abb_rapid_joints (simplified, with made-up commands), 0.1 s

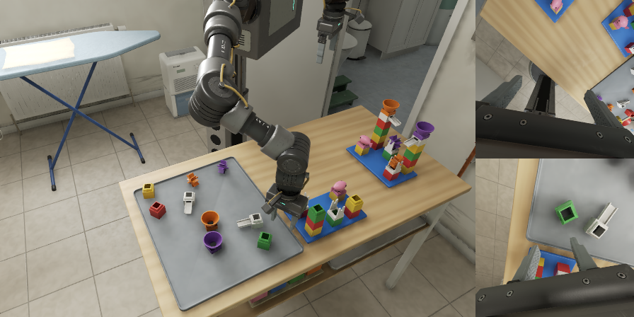R joints 67 65 -96 85 -63 -7 19, 439 -530 111, 0 0 -100, -100 0 0, 54. L joints 122 -4 -97 126 -63 20 -137, 317 -12 412, 0 0 -100, 0 -100 0, 110. Torso joints 918. Base. Camera 657 -1144 953, -39 62 -68, 85 53 1
T_ROB_R: MoveAbsJ [67.1,64.8,-96.0,85.2,-62.6,-7.3,19.3], v10, fine, tool0;
T_ROB_R: g_MoveTo 53.8;
T_ROB_L: MoveAbsJ [122.4,-4.0,-97.0,126.0,-62.8,20.5,-137.0], v10, fine, tool0;
T_ROB_L: g_MoveTo 110.0;
Set_torso [917.9];
Set_base [0.0,0.0,0.0];

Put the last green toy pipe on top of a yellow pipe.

T_ROB_R: MoveAbsJ [63.4,67.3,-98.5,82.4,-55.9,-5.7,3.4], v300, fine, tool0;
T_ROB_L: MoveAbsJ [122.4,-3.9,-97.1,126.0,-62.8,20.5,-137.1], v10, fine, tool0;
Set_base [0.1,0.0,0.0];
